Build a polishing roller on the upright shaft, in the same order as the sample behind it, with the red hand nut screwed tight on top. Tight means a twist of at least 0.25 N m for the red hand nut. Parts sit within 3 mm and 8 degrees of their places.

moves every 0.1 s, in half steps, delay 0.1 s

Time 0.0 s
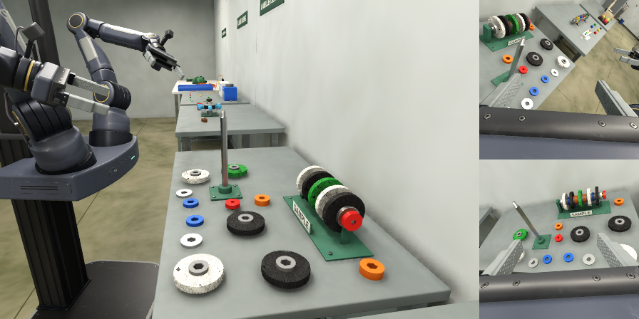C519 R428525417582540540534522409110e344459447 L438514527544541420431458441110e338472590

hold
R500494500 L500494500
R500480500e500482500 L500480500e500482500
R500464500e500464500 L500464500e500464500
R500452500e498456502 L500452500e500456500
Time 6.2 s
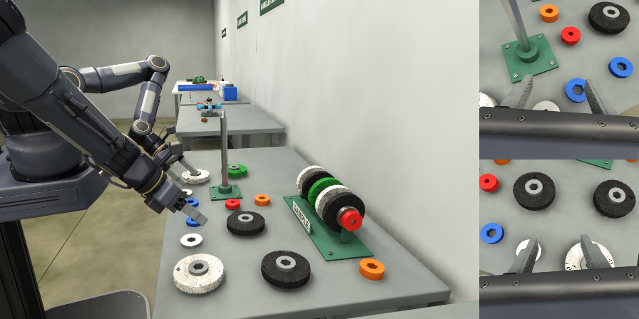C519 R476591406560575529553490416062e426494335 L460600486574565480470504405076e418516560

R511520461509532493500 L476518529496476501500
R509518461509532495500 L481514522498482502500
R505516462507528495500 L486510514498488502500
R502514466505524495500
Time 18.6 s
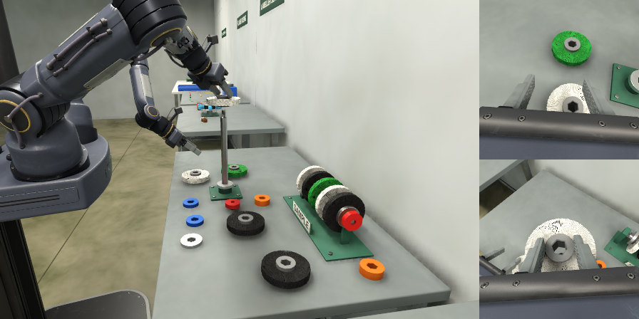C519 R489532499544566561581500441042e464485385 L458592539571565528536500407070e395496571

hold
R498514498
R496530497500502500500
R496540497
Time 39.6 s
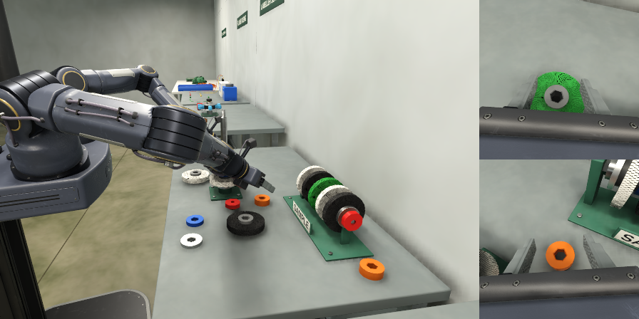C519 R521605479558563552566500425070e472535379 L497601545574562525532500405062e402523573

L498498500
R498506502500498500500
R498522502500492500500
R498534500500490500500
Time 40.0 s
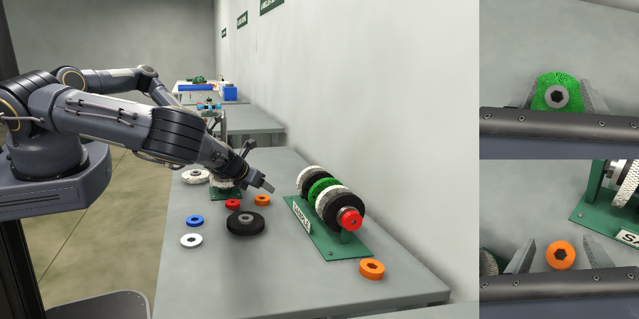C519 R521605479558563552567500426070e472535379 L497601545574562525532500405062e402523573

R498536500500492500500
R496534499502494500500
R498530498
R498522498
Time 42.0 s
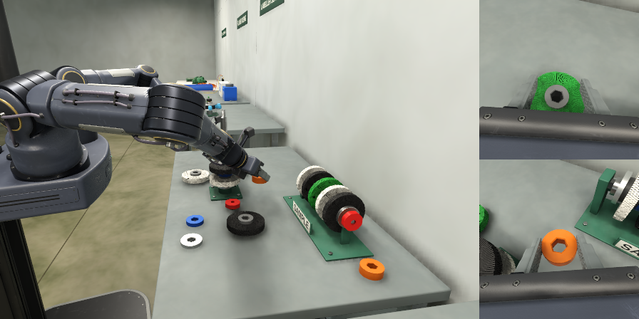C519 R518593481555562556571500430050e473526378 L497601545574562525532500405062e402523573

R476392513
R476390513
R476390513
R476390513
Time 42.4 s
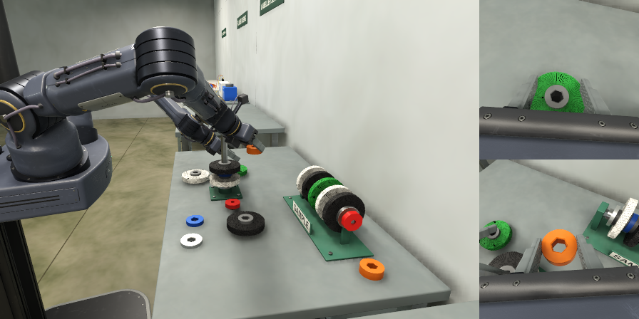C519 R513569484555562556571500430050e470505379 L497601545574562525532500405062e401523573

R476390513e466410512
R470392516e462418509
R461396521e464428515
R443418533500494500500e472446516
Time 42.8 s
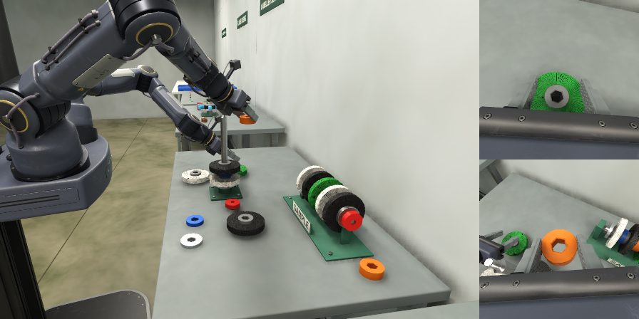C519 R507546487555562556571500430050e463484381 L497601545574562525532500405062e402523573

R424446544500484500500e483468520
R419474548500480500500e495486520
R432498540500482500500
R454508524500488500500
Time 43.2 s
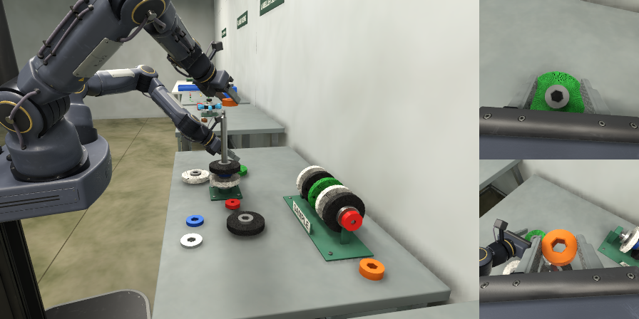C519 R492536496548562561579500438050e458476385 L497601545574562525532500405062e402524573

R481506508
R494500501
hold
hold
R498516498
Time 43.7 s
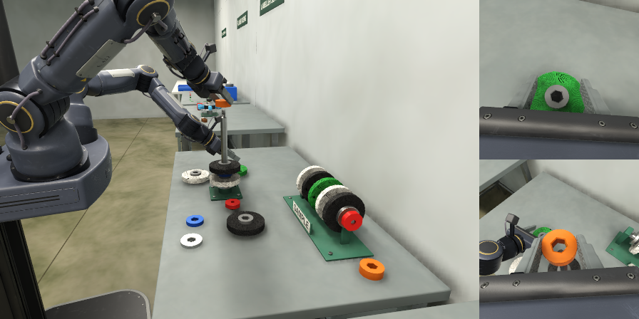C519 R488537499546563563581500441050e459476387 L497601545574562525532500405062e402523573

R499532496500498500500
R498540498
R500540498
R498544500
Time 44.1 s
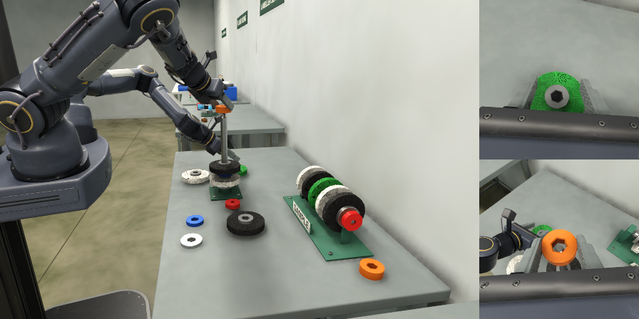C519 R489543498546563563581500442050e462480388 L497601545574562525532500405062e402523573

R498550498
R501572496e536568505
R498586498
R498598498
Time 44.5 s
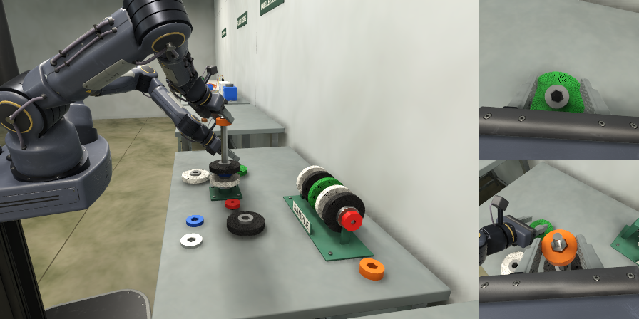C519 R489555498546563563581500442050e467489389 L497601545574562525532500405062e402523573

R498596498 L498502498
R498594498 L498520498500498500500
R498582498 L498538500
R498562498 L498542500
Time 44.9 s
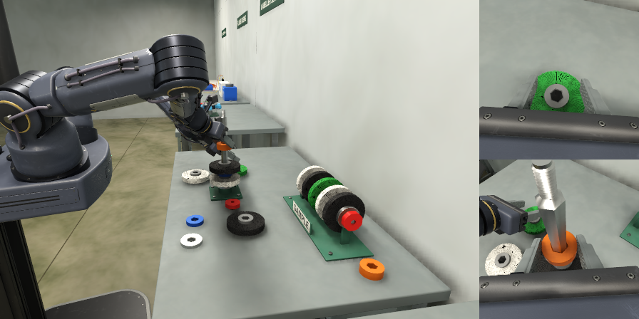C519 R489574498545563563581500442050e474509390 L497602545574562525532500405062e402525573

R498538498 L498536500
R498518498 L498522500
hold
R498500498
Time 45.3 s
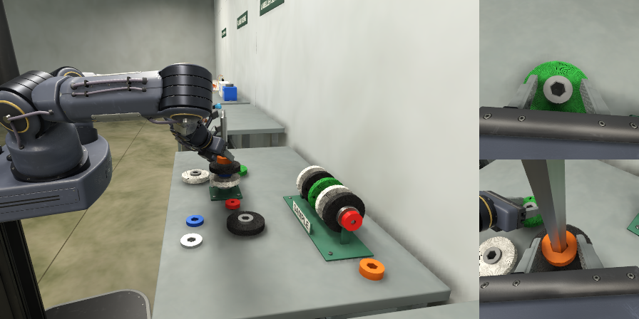C519 R489586498546562563581500442050e476518391 L497610545574562525532500405062e402532572

hold
R498500498500500500520 L498498498500500500460
L498498498500500500460
L498498498500500500460
hold
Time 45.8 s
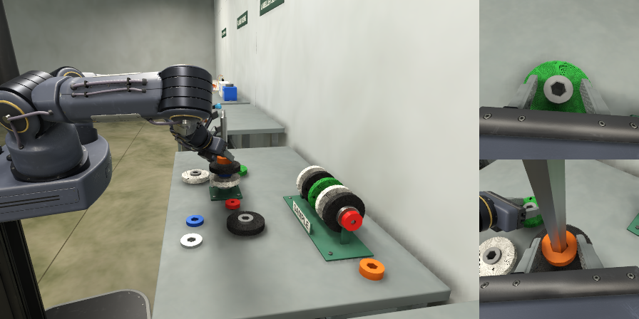C519 R489586498546562564581500442050e476519390 L497611545574562525532500405062e402532572

L498498500500500500460
L498498500500500500460
L498498500500500500490
L500498500500500500490
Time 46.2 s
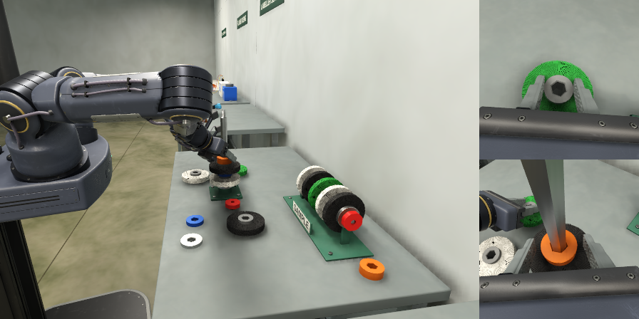C519 R489586498546562563581500442070e476519390 L497611545574563525532500405042e402532572

R496496497 L500494500500500500490
R489484478 L498472498
R480472455500502500500 L499444496
R486468425500508500500 L497418492
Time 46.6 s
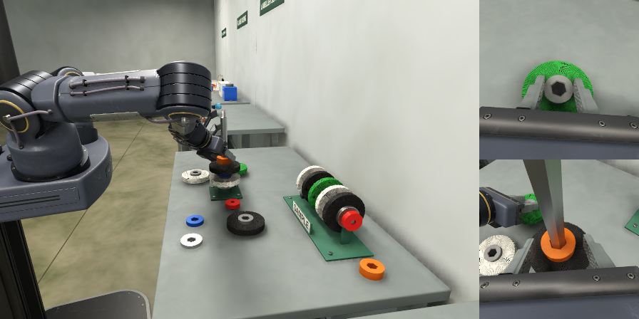C519 R487584495546562563581500441070e475517389 L497607545574563525532499405042e402530572

R503474404500514500500 L498402488
R526484394500522498500 L498394486
R544494397500530498500 L496396483
R556502398500532498500e467504431 L496396481
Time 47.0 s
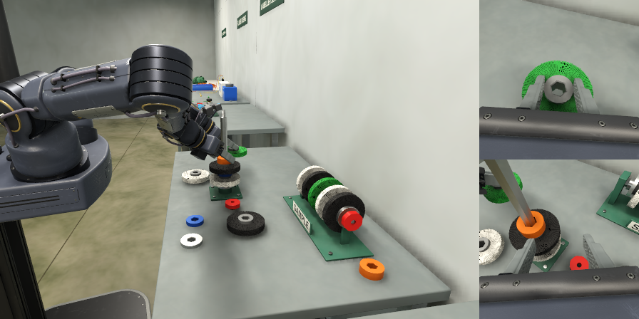C519 R489579475554562557573500432070e469511373 L496586543574563525532500405042e401514572

R560504399502530498500e462504433 L496394481
R557506401502528498500e461504440 L496398481
R557506401500530500500e463498447 L496398481
R557504401500530500500 L495398479
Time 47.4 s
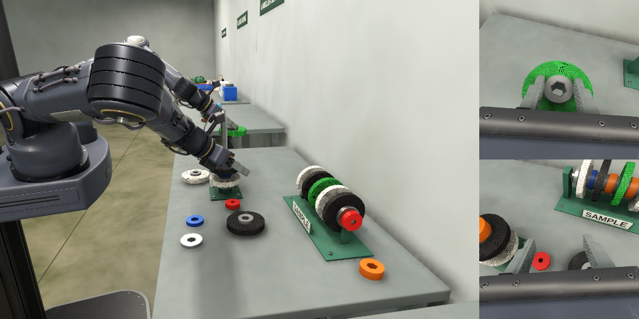C519 R502581453566561544556500417070e461511358 L496564539574563525533500405042e398496569

R557504401500530498500 L495398479e479436477
R557504401500530498500 L494402469e485444474
R557504401500530498500 L494410455502502500500e490450470
R555504400500528498500 L491428442502512500500e491464477
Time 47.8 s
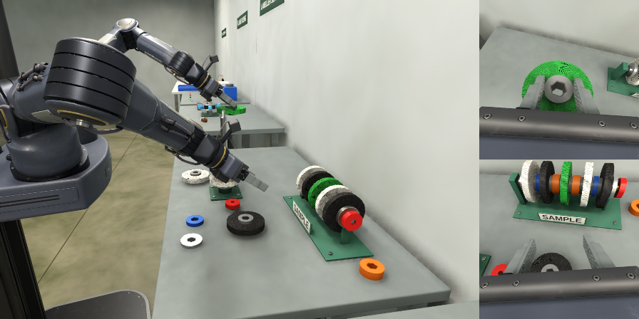C519 R515582431574561528535500406070e453510349 L495543532574563525532500405042e393481564

R555504400500528498500 L488446434500522498500
R557506405500530498500 L488466426498530498500
R563510405500532498500 L487478416500534500500
R570516414500532500500 L487488412500536500500
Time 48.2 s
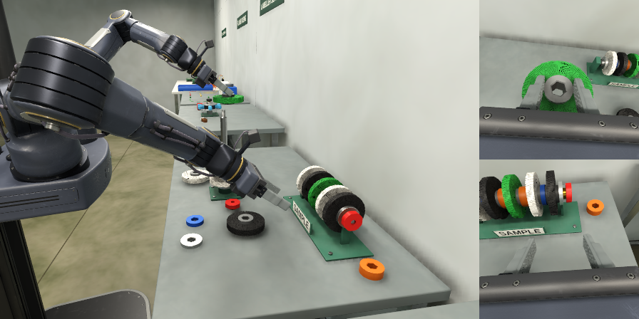C519 R528584410579560512514500401070e448510343 L493533517577562512515500401042e391474560

R579522424500530500500 L486494407500534500500
R584528440500520498500 L486500422500528500500e518510498
R588534457 L489500444500520500500
R594540472 L492500471498512500500
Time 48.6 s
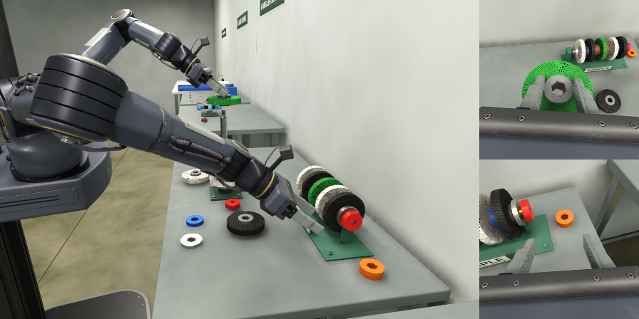C519 R543588396580559498497501400070e451515345 L490532501578563496495501400042e393474558

R595544486 L495498491
R593544496
R591544500
R574536502
